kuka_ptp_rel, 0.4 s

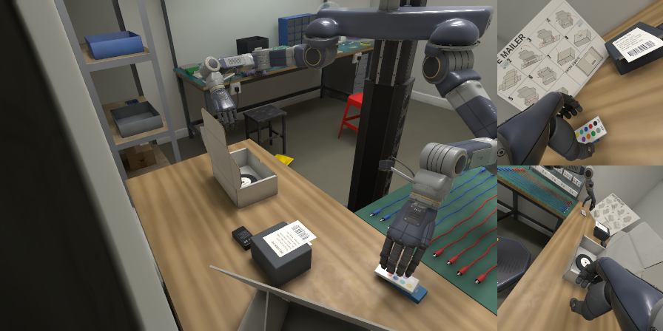R joints 90 80 -83 82 116 -87 -70, 383 -420 153, -8 4 -100, 46 89 0, 28, tips 15 25 124, 21 69 126, 4 68 125, -13 69 121, -28 71 109. L joints 53 55 -68 83 42 -68 16, 595 284 78, 0 0 -100, -100 6 0, 63, tips 15 -8 124, 21 -85 125, 4 -86 125, -13 -86 122, -28 -88 109. Torso joints 541. Base. Camera 1132 357 637, -61 -58 -54, -65 76 -7

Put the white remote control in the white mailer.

R: PTP_REL {A1 0.00, A2 -0.10, A3 -0.08, A4 -0.04, A5 -0.08, A6 0.06, A7 -0.08}
L: PTP_REL {A1 0.91, A2 -1.73, A3 -2.35, A4 -2.53, A5 -0.28, A6 4.21, A7 -1.73}
L: GRIP(62.4)
SET_torso({t1 0.9})
